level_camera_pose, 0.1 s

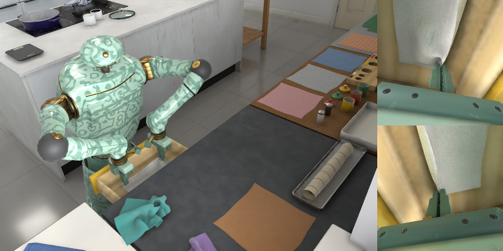R -340 1032 1006, 0 100 0, 73 0 -68, 3. L -189 1033 1162, 0 100 0, -73 0 68, 2. Base. Camera 1734, -4 60 80, 100 6 0
R415758502500600500573500432003 L453758540500600500427500568002 B500500500

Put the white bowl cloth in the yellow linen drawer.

R413760503500600500573500432006 L451760542500600500427500568005
